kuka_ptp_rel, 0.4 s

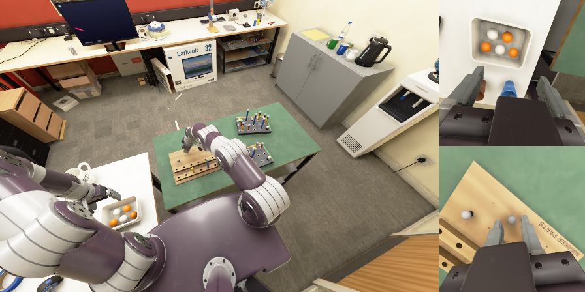R joints -11 85 17 36 24 28 -57, 613 -36 819, 22 24 -95, 75 -66 1, 32. L joints 33 33 23 106 0 19 -33, 361 384 990, 0 0 -100, 0 -100 0, 94. Torso joints 840. Base. Camera 9 -26 1704, 51 -21 -83, -38 -92 0

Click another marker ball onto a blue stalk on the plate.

R: PTP_REL {A1 -0.08, A2 8.50, A3 -4.35, A4 -5.51, A5 -1.25, A6 1.51, A7 1.41}
